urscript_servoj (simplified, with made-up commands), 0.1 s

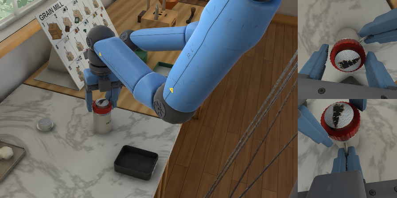R joints -10 30 42 46 -81 -107, 531 27 62, -20 68 -70, 96 28 0, 6. L joints -18 16 82 0 -98 164, 517 77 99, 0 0 -100, -55 -84 0, 67. Torso joints 746. Base. Camera -93 748 783, 44 -68 -59, -81 -59 7
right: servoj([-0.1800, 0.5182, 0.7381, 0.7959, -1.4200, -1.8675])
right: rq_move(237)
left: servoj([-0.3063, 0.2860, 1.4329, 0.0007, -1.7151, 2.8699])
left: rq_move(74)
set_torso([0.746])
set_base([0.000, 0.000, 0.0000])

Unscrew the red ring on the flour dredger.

right: servoj([-0.1801, 0.5190, 0.7373, 0.7949, -1.4198, -1.8668])
right: rq_move(255)
left: servoj([-0.3055, 0.2858, 1.4339, 0.0017, -1.7167, 2.5863])
left: rq_move(77)
